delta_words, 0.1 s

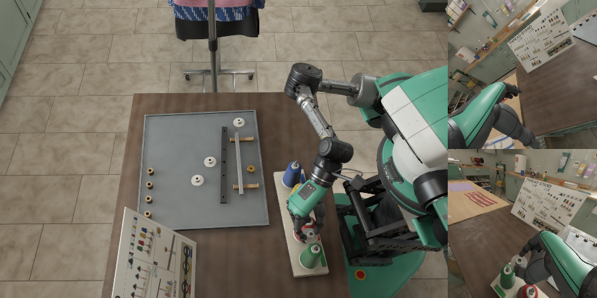R 206 926 339, 20 87 -44, -90 -1 -43, 11, tips 15 28 124, 15 64 125, 7 45 63, -10 43 56, -22 42 51. L 315 815 22, 0 100 0, 98 0 17, 96, tips 15 12 123, 21 -106 124, 4 -106 125, -13 -107 122, -28 -104 102. Base. Camera 1109, -1 84 54, 100 1 0

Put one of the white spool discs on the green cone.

R right 4 down 3 near 5 tipaway 0 close 11t501507498i501493499m500499501r500500500l500500500 L right 0
